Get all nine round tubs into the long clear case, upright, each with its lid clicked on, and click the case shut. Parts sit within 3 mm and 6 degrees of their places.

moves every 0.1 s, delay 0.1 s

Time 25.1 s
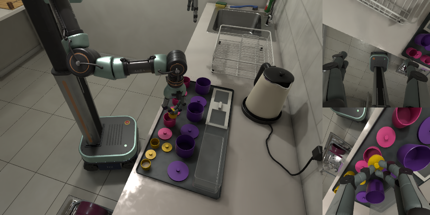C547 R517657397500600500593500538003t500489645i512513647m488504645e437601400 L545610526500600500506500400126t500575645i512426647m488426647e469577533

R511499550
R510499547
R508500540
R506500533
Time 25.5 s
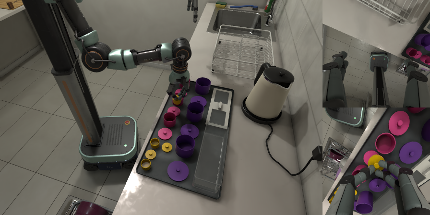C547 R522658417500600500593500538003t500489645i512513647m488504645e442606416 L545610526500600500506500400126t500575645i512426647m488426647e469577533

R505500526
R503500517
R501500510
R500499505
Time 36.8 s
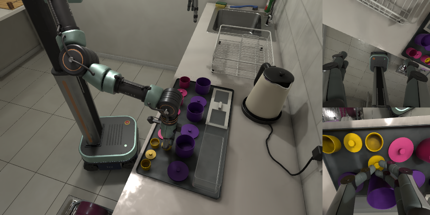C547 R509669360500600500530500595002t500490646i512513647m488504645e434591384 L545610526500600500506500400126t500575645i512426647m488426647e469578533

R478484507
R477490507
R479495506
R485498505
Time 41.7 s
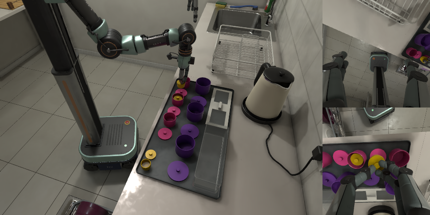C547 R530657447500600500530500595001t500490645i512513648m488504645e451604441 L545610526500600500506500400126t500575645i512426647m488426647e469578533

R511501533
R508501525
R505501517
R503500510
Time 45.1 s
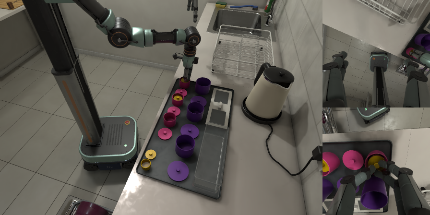C547 R536669460499600501530500595000t500490645i512513647m488502643e458599448 L545610526500600500506500400126t500575645i512426647m488426647e469578533

R499501500
hold
hold
hold
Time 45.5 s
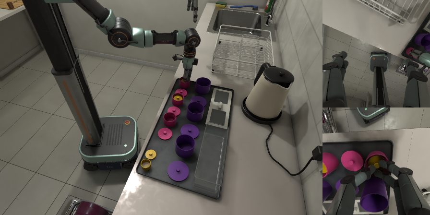C547 R536670460499600501530500595000t500490645i512513647m488502643e458599448 L544610526500600500506500400126t500575645i512426647m488426647e469578533

Rt500497499i500503500m500499499
hold
hold
Rt500496500i500503500m500499499
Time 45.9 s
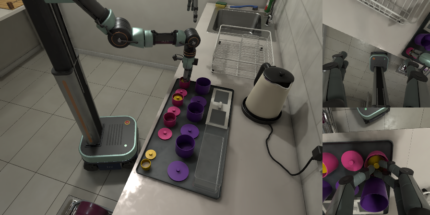C547 R536669460499600501530500595003t500488644i512514647m488501643e458599448 L544610526500600500506500400126t500575645i512426647m488426647e469578533

Rt500496501i500503501m500499499
Rt500496502
Rt500498502m500499499
Rt500500502i500502501m500499499
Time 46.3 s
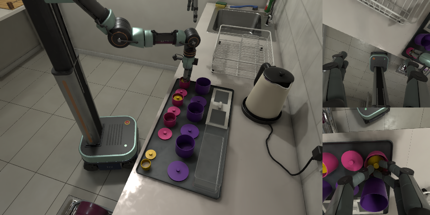C547 R536669460499600501530500595004t500486645i512514647m488500642e458599448 L544610526500600500506500400126t500575645i512426647m488426647e469578533

hold
hold
hold
hold
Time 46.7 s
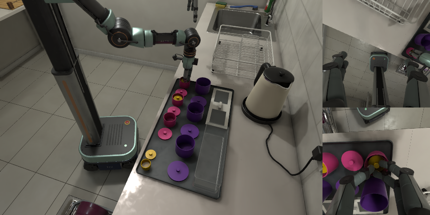C547 R536669460499600501530500595002t500487646i512514647m488499641e458599448 L544610526500600500506500400126t500575645i512426647m488426647e469578533

R499497500
R499493500
R499488500t500499499i500500501
R498485501i500499500
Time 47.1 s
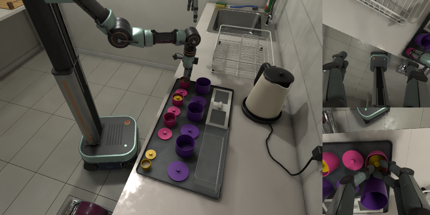C547 R536667460499600501530500595004t500487646i512515648m488499641e458599448 L545610526500600500506500400126t500575645i512426647m488426647e469578533

R498488501i500500499
R498494500i500501499
hold
R499499500
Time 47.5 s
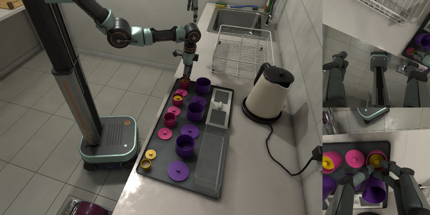C547 R535664460499600501530500595004t500486645i512516647m488499641e457600449 L544610526500600500506500400126t500575645i512426647m488426647e469578533

R499499499500501500500t500495500i500503500m500519506
R497498496500503499500i500502500
R495497492499507498500t500495500
R494498489499511499500
R494499487500515500500
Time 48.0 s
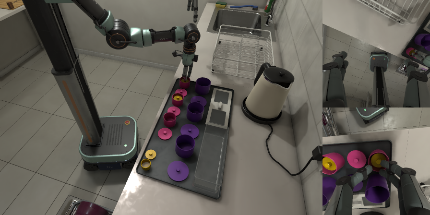C547 R535663457500600500537500593019t500481645i512518647m488517647e455601447 L545610526500600500506500400126t500575645i512426647m488426647e469578533

R494500487500516500500
R495500488500516500500
R495500489500516500500
R495500489500516500500
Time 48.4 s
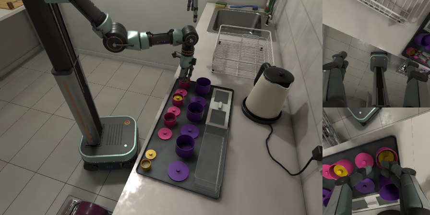C547 R533664452500600500558500581020t500481645i512518647m488518647e453603444 L545610526500600500506500400126t500575645i512426647m488426647e469578533

R495501489500516500500
R495501489500516500500
R494502488500516500500
R494502487500515500500
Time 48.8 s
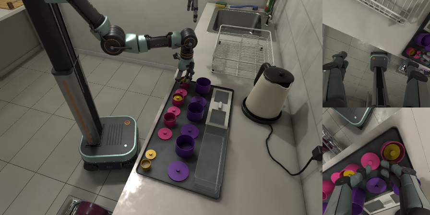C547 R531665447500600500576500564020t500481645i512518647m488518647e451604440 L545610526500600500506500400126t500575645i512426647m488426647e469578533

R496501490500510500500
R497501493500505500500
R497500497500502500500
R498499500
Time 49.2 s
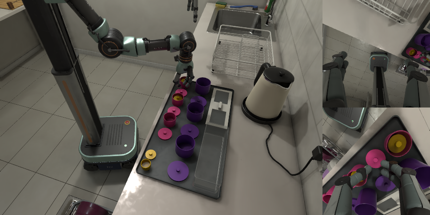C547 R530666443500600500584500554020t500481645i512518647m488518647e450605438 L545610526500600500506500400126t500575645i512426647m488426647e469578533

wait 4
R499499501
hold
hold
R499501501
R499505501
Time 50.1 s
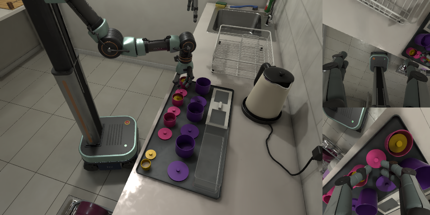C547 R530666443500600500584500554020t500481645i512518647m488518647e450605438 L545610526500600500506500400126t500575645i512426647m488426647e469578533

R499511501
R499516500
R499515500
R499512500
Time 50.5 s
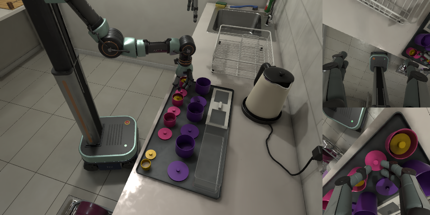C547 R530672443500600500584500554020t500481645i512518647m488518647e450605438 L545610526500600500506500400126t500575645i512426647m488426647e469578533

R499508500
R499504500
hold
hold
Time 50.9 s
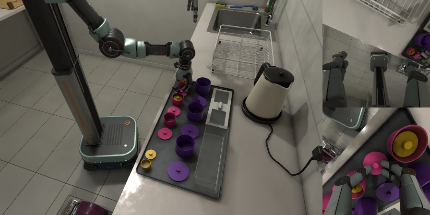C547 R530675443500600500584500554020t500481645i512518647m488518647e451604438 L545610526500600500506500400126t500575645i512426647m488426647e469578533

hold
Rt500504500i500494500m500495500
R498500500
Rt500504500m500494500
Rt500504500i500494500m500494500
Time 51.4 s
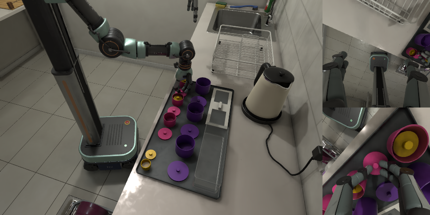C547 R530675443500600500584500554012t500484645i512513647m488514647e451605438 L545610526500600500506500400126t500575645i512426647m488426647e469578533

Rt500504500i500495500m500495500
Rt500499500i500494500m500494500
Ri500499500m500494500
Rt500502499i500498499m500499499
